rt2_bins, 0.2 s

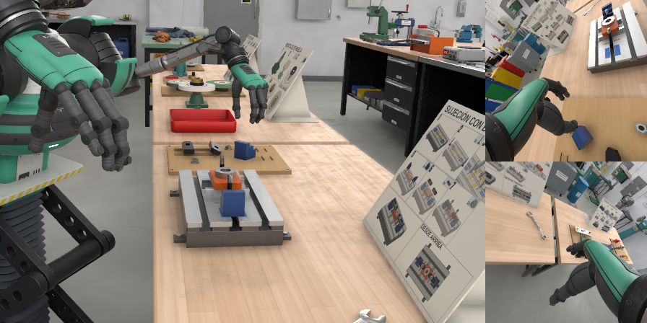R 467 -400 258, 0 1 -100, 100 0 0, 96, tips 15 -12 123, 21 106 124, 4 106 125, -13 107 122, -28 104 102. L 340 476 131, 1 -2 -100, -88 47 -2, 53, tips 15 -13 124, 23 -81 125, 6 -81 125, -10 -40 66, -21 -39 60. Base. Camera 880 -943 437, -34 90 -27, 93 37 4

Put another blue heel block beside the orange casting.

0 128 128 128 128 128 128 0 128 128 128 128 128 128 128 128 128 128 128 128 128 128 128 119 152 114 128 129 157 114 128 128 128 128 128 128 128 128 128 128 128 128 128 128 128 128 128 128
